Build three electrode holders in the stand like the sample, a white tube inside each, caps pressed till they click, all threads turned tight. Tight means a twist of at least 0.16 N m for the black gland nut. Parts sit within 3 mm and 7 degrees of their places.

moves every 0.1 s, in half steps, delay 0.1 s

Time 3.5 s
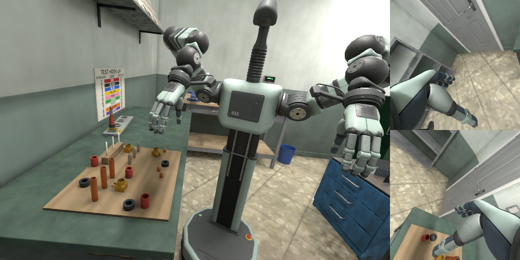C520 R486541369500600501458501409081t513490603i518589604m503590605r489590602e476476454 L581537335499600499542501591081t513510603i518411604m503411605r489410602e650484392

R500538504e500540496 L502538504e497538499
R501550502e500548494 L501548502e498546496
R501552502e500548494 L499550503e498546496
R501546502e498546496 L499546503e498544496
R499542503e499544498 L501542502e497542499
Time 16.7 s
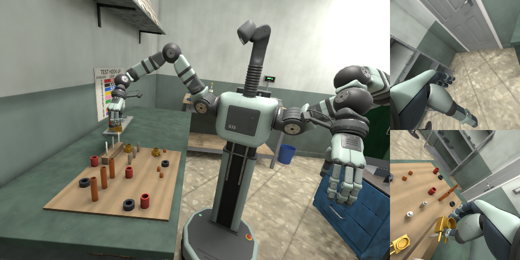C520 R417569449501600499490499401019t512523604i520555605m505554604r492536547e472487480 L581553336500600499542501591081t513510603i518411604m503411605r489410602e650500392

R457476604500556500500e497504488
R457476602500556500500e491508493
R457478604500556500500e492506505
R457478604500556500500e489508509
R457476604500558500500e491506515
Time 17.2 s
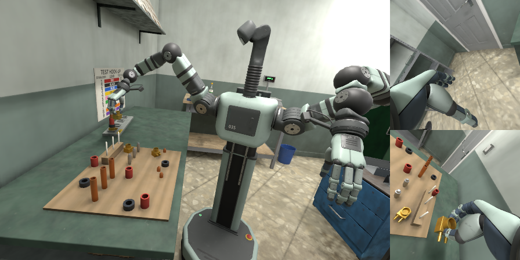C520 R403563479500600499437499422019t512523604i520555605m505554604r492536547e470488481 L581553336500600499542501591081t513510603i518411604m503411605r489410602e650500392

R457478602502558500500e489510513
R457478602502556500500e485512515
R455478605500558500500t503514496e484514520
R457478604500558500500e480518518
R457486604500558502500e478522520
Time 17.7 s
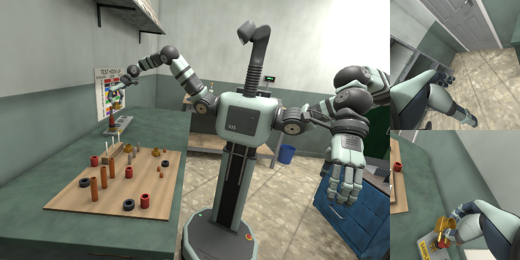C520 R391558506501600499407500465019t513523604i520555605m505554604r492536547e466492486 L581553336500600499542501591081t513510603i518411604m503411605r489410602e650500392

R457498602500556502500
R462526590500550500500
R471562573502540500500
R477588554502532500500
R480600546500528502500
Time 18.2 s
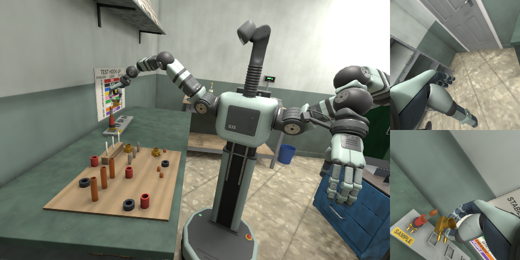C520 R382567526500600499400500502019t513523604i520555605m505554604r492536547e459501492 L581553336500600499542501591081t513510603i518411604m503411605r489410602e650500392

R482600544500526502500
R484598544500524500500
R487588537500520500500
R492574525500512502500
R497546510500506502500
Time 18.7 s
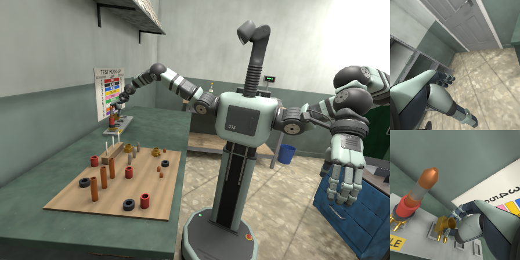C520 R377593537500600499403500524019t513523604i520555605m505554604r492536547e451515498 L581553336500600499542501591081t513510603i518411604m503411605r489410602e650501392

R502518504
hold
hold
hold
hold
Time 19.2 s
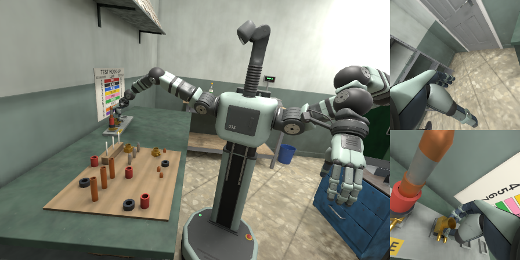C520 R376597538500600499403500525019t513523604i520555605m505554604r492536547e451517498 L581553335500600499542501591081t513510603i518411604m503411605r489410602e650501392

R504498502505500506500
R508496503511498511500
R510494503511498513500
R508494501509498513500
R506498503
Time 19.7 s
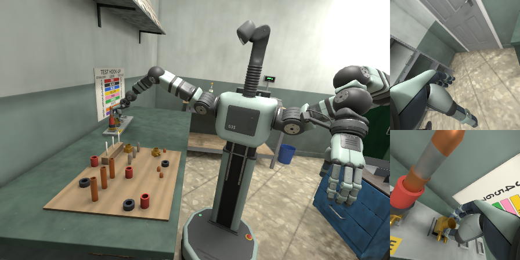C520 R377597538491599506403490524019t513523604i520555605m505553604r492536547e451515494 L581553335500600499542501591081t513510603i518411604m503411605r489410602e650501392

R504500502504500504500
R506502499505500506500
R508502495507500511500
R512500495507500509500
R512498495
